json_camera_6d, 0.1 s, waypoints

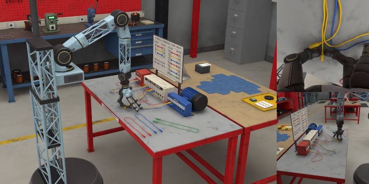R -100 128 2922, 3 93 37, 86 16 -48, 5, tips 0 -17 158, 30 125 157, 0 12 160, -30 124 157. Camera 1222, 0 -93 -38
{"arm": {"position": [-0.100, 0.128, 2.922], "rotation": [0.502, -0.330, 0.799, 0.864, 0.163, -0.475], "gripper": 0.005, "thumb": [0.000, -0.017, 0.158], "index": [0.030, 0.125, 0.157], "middle": [0.000, 0.012, 0.160], "ring": [-0.030, 0.124, 0.157]}}

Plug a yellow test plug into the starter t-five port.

{"arm": {"position": [-0.101, 0.130, 2.922], "rotation": [0.499, -0.331, 0.801, 0.866, 0.159, -0.474], "gripper": 0.000, "thumb": [0.000, -0.015, 0.157], "index": [0.030, 0.124, 0.158], "middle": [0.000, 0.008, 0.158], "ring": [-0.030, 0.125, 0.157]}}
